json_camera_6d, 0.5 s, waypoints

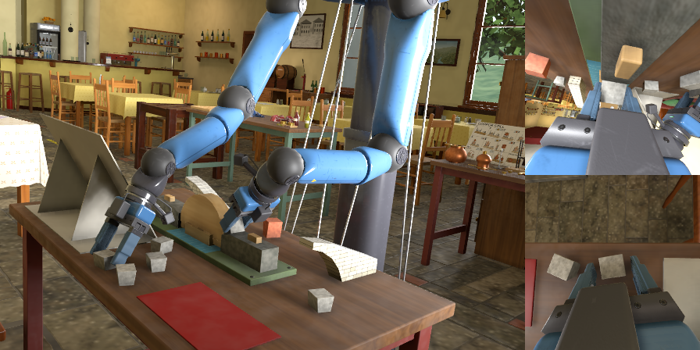R -325 170 1075, -42 87 -27, -77 -18 61, 64. L -65 111 1175, -49 58 65, -76 7 -64, 39. Base. Camera 1227, 8 -98 -20
{"right": {"position": [-0.325, 0.170, 1.075], "rotation": [-0.480, -0.462, -0.745, -0.770, -0.184, 0.611], "gripper": 0.064}, "left": {"position": [-0.065, 0.111, 1.175], "rotation": [0.416, 0.812, -0.410, -0.763, 0.066, -0.643], "gripper": 0.039}, "base": [0.000, 0.000, 0.000]}

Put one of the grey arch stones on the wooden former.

{"right": {"position": [-0.325, 0.170, 1.075], "rotation": [-0.478, -0.459, -0.749, -0.769, -0.193, 0.609], "gripper": 0.030}, "left": {"position": [-0.065, 0.110, 1.175], "rotation": [0.416, 0.812, -0.410, -0.763, 0.066, -0.643], "gripper": 0.064}, "base": [0.000, 0.000, 0.000]}
